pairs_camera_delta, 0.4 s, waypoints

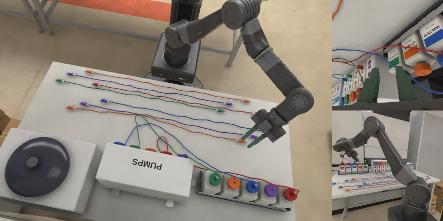R 300 114 847, -57 65 50, 54 75 -37, 24. Base. Camera 972, 6 -46 -89

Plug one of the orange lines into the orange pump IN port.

position x=-95 y=-41 z=+29 rotation rx=+5.3 ry=+30.4 rz=+16.8 | base forward=+0 left=+0 turn_left=+0.0
